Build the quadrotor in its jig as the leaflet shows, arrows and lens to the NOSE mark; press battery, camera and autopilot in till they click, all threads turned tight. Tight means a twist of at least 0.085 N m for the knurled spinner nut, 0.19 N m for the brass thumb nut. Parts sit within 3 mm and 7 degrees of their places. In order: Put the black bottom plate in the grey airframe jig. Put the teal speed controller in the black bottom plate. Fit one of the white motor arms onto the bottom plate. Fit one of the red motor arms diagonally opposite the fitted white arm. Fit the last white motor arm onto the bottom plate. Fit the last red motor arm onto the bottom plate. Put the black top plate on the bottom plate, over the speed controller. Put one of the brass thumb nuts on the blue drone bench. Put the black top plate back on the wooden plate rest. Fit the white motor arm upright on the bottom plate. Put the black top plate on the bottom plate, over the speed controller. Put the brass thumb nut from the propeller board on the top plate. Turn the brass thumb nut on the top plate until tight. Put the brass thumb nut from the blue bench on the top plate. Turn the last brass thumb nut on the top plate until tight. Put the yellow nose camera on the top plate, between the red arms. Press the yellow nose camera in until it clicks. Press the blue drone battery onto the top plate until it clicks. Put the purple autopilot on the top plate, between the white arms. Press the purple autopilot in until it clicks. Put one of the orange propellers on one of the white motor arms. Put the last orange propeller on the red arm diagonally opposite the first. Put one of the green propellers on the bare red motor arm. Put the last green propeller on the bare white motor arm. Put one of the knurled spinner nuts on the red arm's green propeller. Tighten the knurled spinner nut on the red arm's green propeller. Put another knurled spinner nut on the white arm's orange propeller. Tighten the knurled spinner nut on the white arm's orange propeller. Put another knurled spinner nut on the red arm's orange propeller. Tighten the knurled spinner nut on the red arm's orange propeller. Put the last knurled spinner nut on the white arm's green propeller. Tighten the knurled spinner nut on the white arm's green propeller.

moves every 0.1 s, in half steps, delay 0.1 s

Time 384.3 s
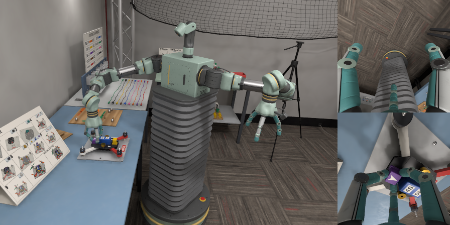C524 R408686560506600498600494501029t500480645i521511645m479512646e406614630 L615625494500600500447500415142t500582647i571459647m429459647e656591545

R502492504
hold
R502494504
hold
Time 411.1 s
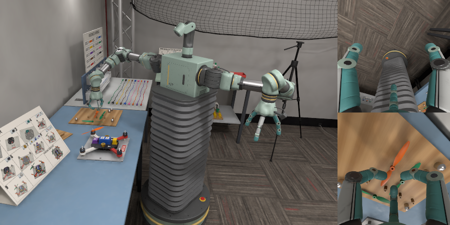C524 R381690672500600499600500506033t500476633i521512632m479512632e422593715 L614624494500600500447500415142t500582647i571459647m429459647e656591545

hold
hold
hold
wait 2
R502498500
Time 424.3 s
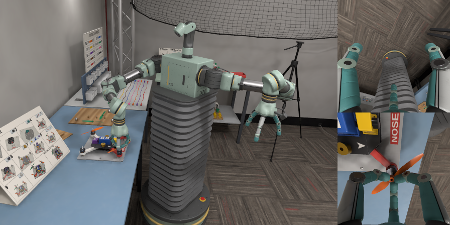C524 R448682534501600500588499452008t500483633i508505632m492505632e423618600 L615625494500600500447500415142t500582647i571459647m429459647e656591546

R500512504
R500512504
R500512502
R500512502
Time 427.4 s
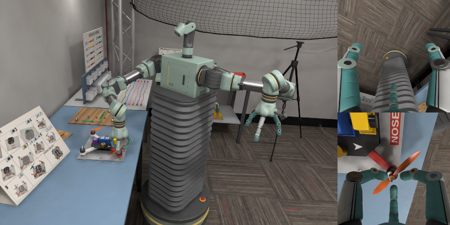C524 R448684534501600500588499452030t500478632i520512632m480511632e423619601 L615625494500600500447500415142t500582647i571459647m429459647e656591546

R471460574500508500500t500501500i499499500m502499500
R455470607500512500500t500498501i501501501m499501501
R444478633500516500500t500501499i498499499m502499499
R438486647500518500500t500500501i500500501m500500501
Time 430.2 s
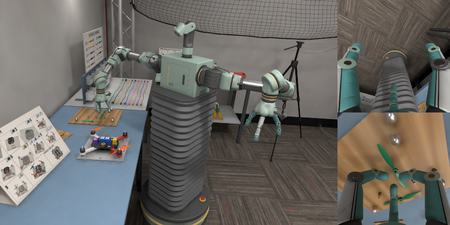C524 R391691666500600500548500412026t500479633i518511633m482510633e421591715 L614625494500600500447500415142t500582647i571459647m429459647e656591545

hold
R502498502
hold
hold
R502498500
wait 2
R502524502
R502546502
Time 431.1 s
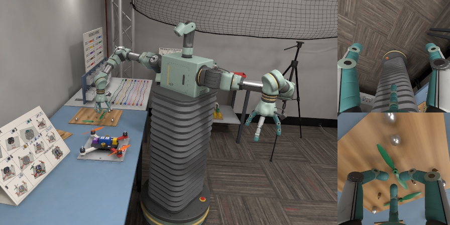C524 R391691666500600500548500412026t500479633i518511633m482510633e421591715 L614625494500600500447500415142t500582647i571459647m429459647e656591545

R502550502
R500534502
R500514502
hold
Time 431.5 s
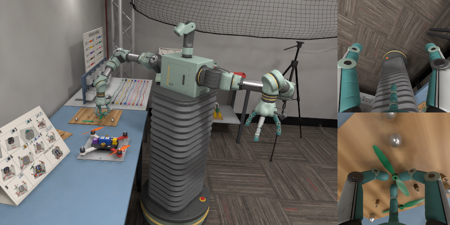C524 R391698666500600500548500412026t500479633i518511633m482510633e420595713 L614625494500600500447500415142t500582647i571459647m429459647e656591545

hold
hold
hold
Rt500505500i496498500m504498500
Ri496497500m505497500
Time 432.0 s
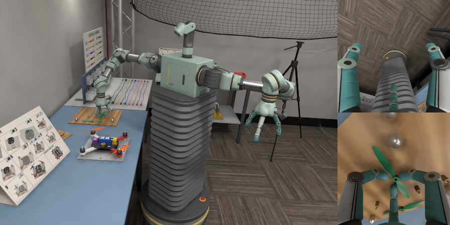C524 R391698666500600500548500412024t500480633i518510633m483510633e420595713 L614625494500600500447500415142t500582647i571459647m429459647e656591545

Rt500505500i496497500
Rt500504500i495497500m505497500
Rt500504500i499500500m505497500
R502500500t500505499i500500499m505497499
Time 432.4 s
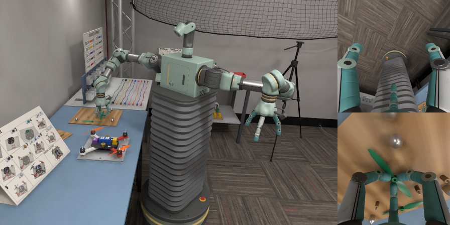C524 R391698666500600500548500412014t500486633i514508634m488506634e420595713 L614625494500600500447500415142t500582647i571459647m429459647e656591545

Rt500505499m506497499
Rt500505499m506497499
Rt500500499i498499499m502500499
Rt500501498i494497497m503499497
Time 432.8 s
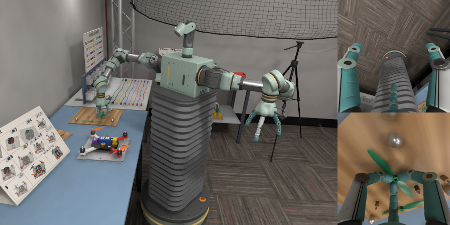C524 R391699666500600500548500412009t500490633i516509633m492504633e419595713 L614625494500600500447500415142t500582647i571459647m429459647e656591545

Rt500502497i492496496m504498496
R500498502i493496496
R500498502i494497497
Ri495497497
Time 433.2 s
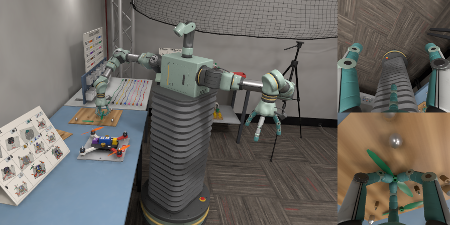C524 R391699666500600500548500412009t500489632i514509632m492504632e419595713 L614625494500600500447500415142t500582647i571459647m429459647e656591545

Rt500503499
hold
hold
R502484500
R504468496502498500500
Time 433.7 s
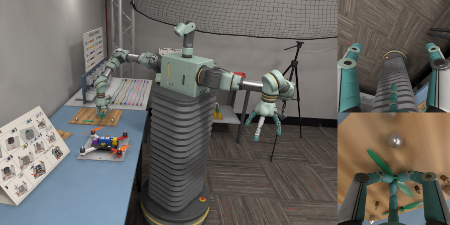C524 R391699666500600500548500412009t500489632i514509633m492504632e420595713 L614625494500600500447500415142t500582647i571459647m429459647e656591545

R514454480502494500500
R530446458500488500500
R553444425500482500500
R571444397500476500500
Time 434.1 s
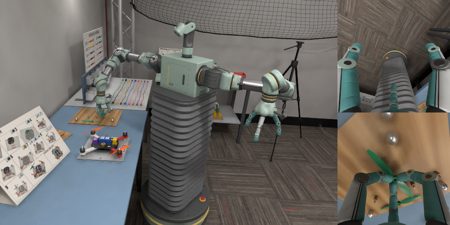C524 R393694664500600500550500413009t500489632i514509633m492504632e420593713 L614624494500600500447500415142t500582647i571459647m429459647e656591545

R583448375500470500500i495496496m505499497
R590452367500468500500
R592456363500468500500
R594460361500468500500
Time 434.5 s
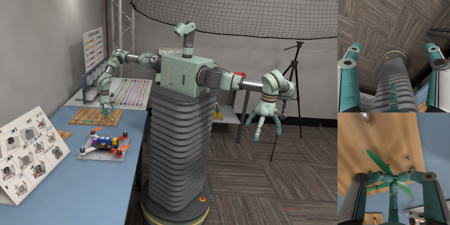C524 R406685644500600500563500423009t500489632i515508632m492504632e415600706 L614625494500600500447500415142t500582647i571459647m429459647e656591545

R594464361500468500500e447572385
R596468361498466500500e450568363
R596472361500466500500e452562343
R596474359500466500500e458554330
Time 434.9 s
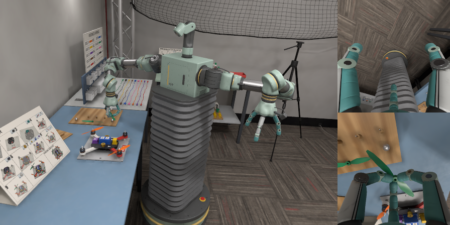C524 R420679622500600500576500435009t500489632i515508632m492504632e407611687 L614625494500600500447500415142t500582647i571459647m429459647e656591545

R596478359500466500500
R596482359500466500500
R594490365498468500500
R585500377498470500500t500503498i495496497m504499498
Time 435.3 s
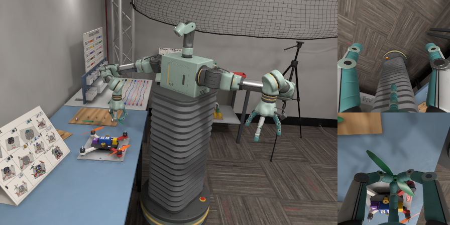C524 R433677602500600500585501448009t500489632i515508632m492504632e403616666 L614625494500600500447500415142t500582647i571459647m429459647e656591546

R567514407498476500500
R545524437500484500500
R524526468
R510520488
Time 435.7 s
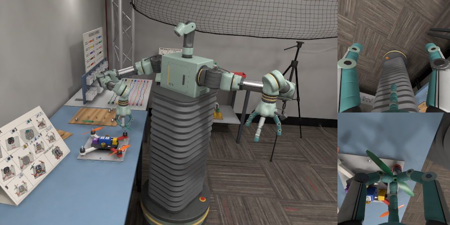C524 R445679585499600500592501461009t500489632i515508632m492504632e406622642 L615625494500600500447500415142t500582647i571459647m429459647e656591546

hold
hold
hold
hold
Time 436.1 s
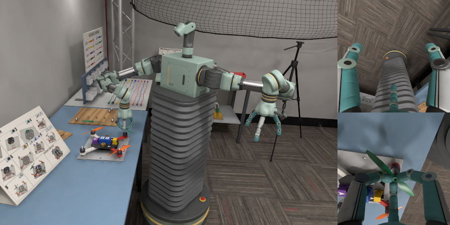C524 R446681584499600500592501462009t500489632i515508632m492504632e406623641 L615625494500600500447500415142t500582647i571459647m429459647e656591546

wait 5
R498498502500502500500
R498502500500506500500
R498504500500508500500
R498506500
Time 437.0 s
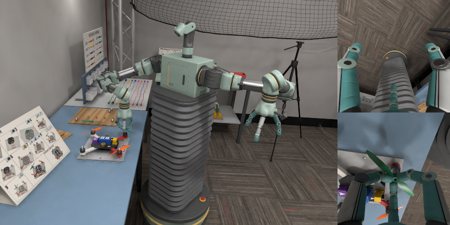C524 R446681583499600500592501460009t500489632i515508632m492504632e406623641 L615625494500600500447500415142t500582647i571459647m429459647e656591546

R500506502
R500506502
R500508504
R500510502
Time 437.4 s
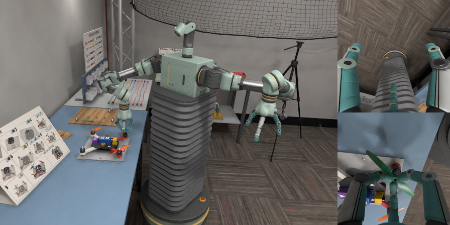C524 R446682583500600501591501458009t500489632i515508632m492504632e407624641 L615625494500600500447500415142t500582647i571459647m429459647e656591546

R500512502
R500512502
R500514502
R500514502
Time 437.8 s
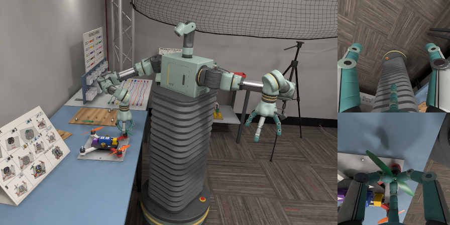C524 R446685583500600501591501458009t500489632i515508632m492504632e407625641 L615625494500600500447500415142t500582647i571459647m429459647e656591546

R500514502
R500512502
R500510504i494497497m503499498
hold
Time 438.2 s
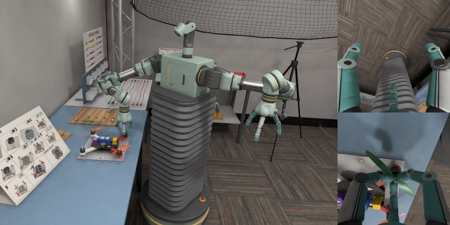C524 R446687583499600501591501458009t500489632i515508632m492504632e407626642 L615625494500600500447500415142t500582647i571459647m429459647e656591546

hold
R500498502
hold
hold
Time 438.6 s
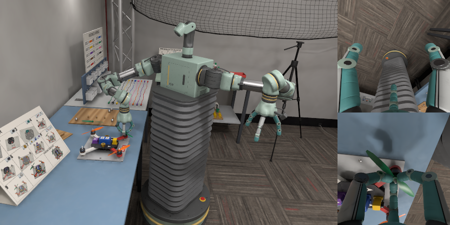C524 R446687583500600501591501458009t500489632i515508632m492504632e408627642 L615625494500600500447500415142t500582647i571459647m429459647e656591546

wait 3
Rt500502499i496498498m502500499
Rt500501500i499500500m501500500
Rt500499500i501501500m499501500
Rt500497500i502501500m498501500
Rt500496500i503502500m496502500
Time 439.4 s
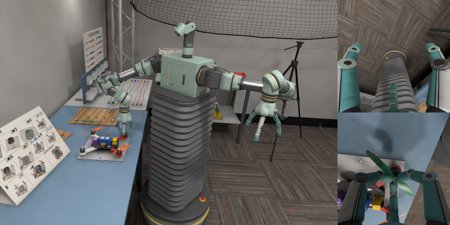C524 R446687583500600500591501458011t500488632i516509633m491505633e408627642 L615625494500600500447500415142t500582647i571459647m429459647e656591546

Rt500492500i505503500m492505500
Rt500490500i509506500m490506500
R500498504i509506500
Ri508505500m495503500
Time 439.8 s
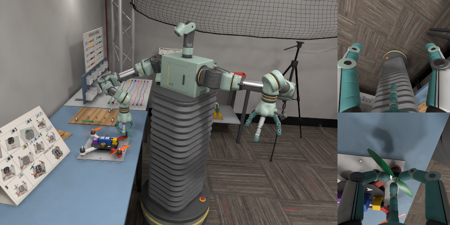C524 R446687583500600500591501458025t500480632i521511632m485509632e408627642 L615625494500600500447500415142t500582647i571459647m429459647e656591546

Ri501500500
Ri495497500
Ri493496500
hold
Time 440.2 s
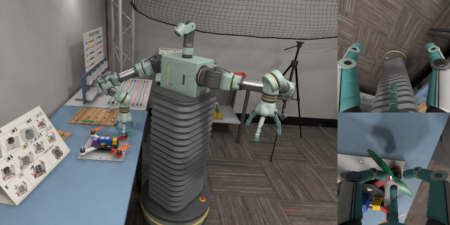C524 R446687583500600500591501458034t500476632i524514632m480511632e408627642 L615625494500600500447500415142t500582647i571459647m429459647e656591546

hold
R500494502
R500482502
R498466504t500499500i501501500m499501500
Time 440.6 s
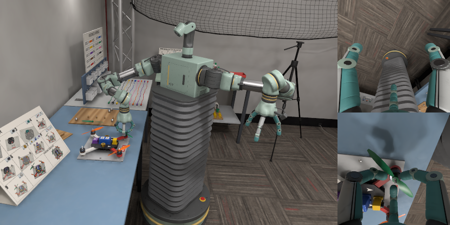C524 R446687583500600501591501458031t500476632i521512632m480511632e408627642 L615625494500600500447500415142t500582647i571459647m429459647e656591546

R492454508498498500500
R480450520500492500500
R458456538500482500500
R431466559500472500500
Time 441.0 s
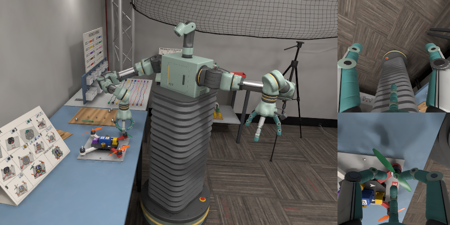C524 R445681584499600500591501459033t500475632i521512633m479512632e406623642 L615625494500600500447500415142t500582647i571459647m429459647e656591546

R405476579500462498500
R389486595500454498500
R381494603500450498500
R379502605500450500500
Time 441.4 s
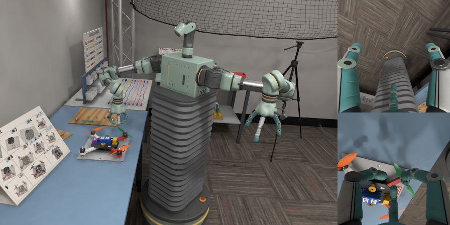C524 R430677596500600500598500479034t500475632i522513633m479512632e402613663 L615625494500600500447500415142t500582647i571459647m429459647e656591546

R379506605500450500500
R377510605498450500500
R377514605498448500500
R377520605498448500500
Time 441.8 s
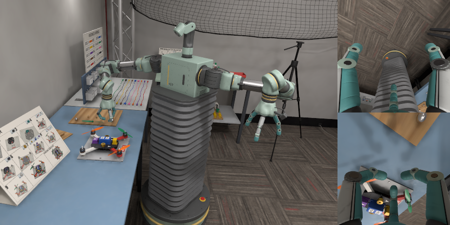C524 R411678612501600500600499506034t500475632i522513633m479512632e405607683 L615625494500600500447500415142t500582647i571459647m429459647e656591546

R379524605500448502500
R383530601500450502500
R391536595500454502500
R407540581500460500500
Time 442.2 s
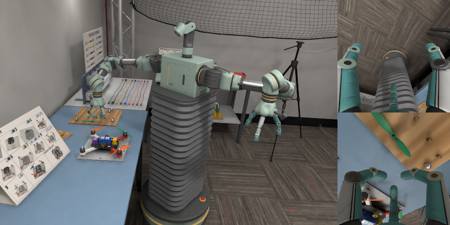C524 R395682625501600500595499530034t500475632i522513633m479512632e408604692 L615625494500600500447500415142t500582647i571459647m429459647e656591546

R431544559500470500500
R458542538
R480532520500490502500
R492520508
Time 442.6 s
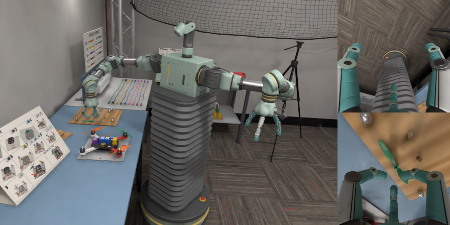C524 R382689636501600500588499547034t500475632i522513633m479512632e409604695 L614625494500600500447500415142t500582647i571459647m429459647e656591546

hold
hold
hold
hold
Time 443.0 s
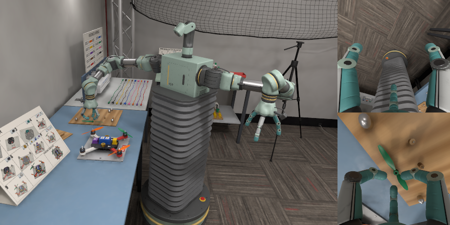C524 R381691637500600500587500548034t500475632i522513633m479512632e409605695 L614625494500600500447500415142t500582647i571459647m429459647e656591546

hold
hold
R504496500
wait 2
R502498500
hold
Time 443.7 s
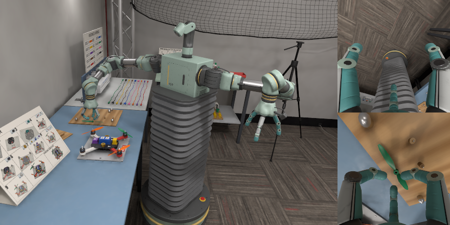C524 R381691637500600500587500548034t500475632i522513633m479512632e409605695 L614625494500600500447500415142t500582647i571459647m429459647e656591546

hold
R502524502500502500500
R502544504
R502548504
R502534504
hold
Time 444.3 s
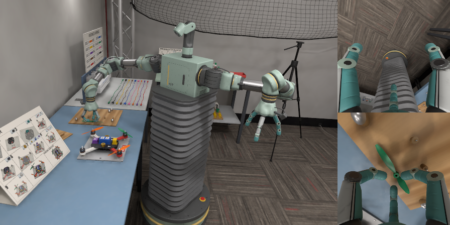C524 R381696637501600500588499548034t500475632i522513633m479512632e409607694 L614625494500600500447500415142t500582647i571459647m429459647e656591546

hold
hold
hold
Rt500505500i496497500m504498500
hold
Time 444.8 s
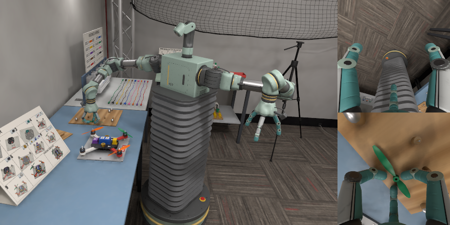C524 R382698637500600500588500548033t500475632i521513633m479512632e409608693 L614625494500600500447500415142t500582647i571459647m429459647e656591546

Rt500505500i496497500m504498500
Rt500503500i496498500m504497500
Rt500503500i496498500m504497500
Rt500503500i495498500m504497500
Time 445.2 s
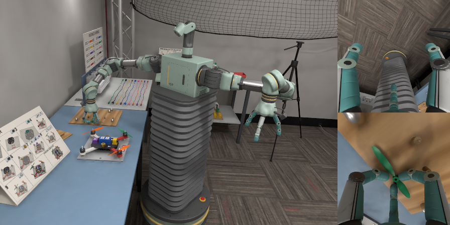C524 R382698637500600500588500548022t500481632i516509633m484509633e409608693 L614625494500600500447500415142t500582647i571459647m429459647e656591546

Rt500504500i495498500m504498500
Rt500504500i500500499m505498500
Rt500504500i501500499m505498500
R500500502t500504500m505498499
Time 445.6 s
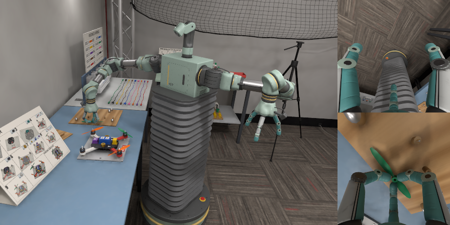C524 R382698637500600500588500548015t500485633i514508633m487507633e409607693 L614625494500600500447500415142t500582647i571459647m429459647e656591546

Rt500504500m505498500
Rt500504500m505498500
R502500502t500500499i498499499m501499499
Rt500501498i495497497m503498496
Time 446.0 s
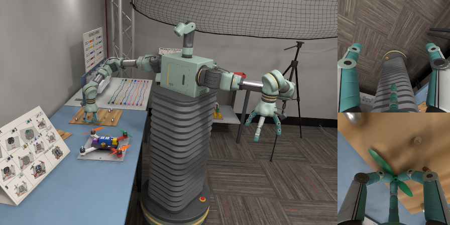C524 R381698637500600500588500548010t500490633i516509633m492505634e409608693 L614625494500600500447500415142t500582647i571459647m429459647e656591546

Rt500502497i493496496m504497495
Ri494497497m504498497
R500500500
Rt500502499i496498498m503499498
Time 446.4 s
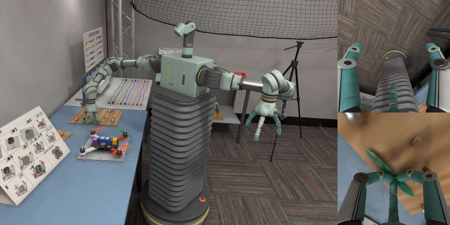C524 R382699637500600500588500548009t500489631i515508632m492504632e409608693 L614625494500600500447500415142t500582647i571459647m429459647e656591546

Rt500501500m502500499
R502500502i497498498
hold
hold
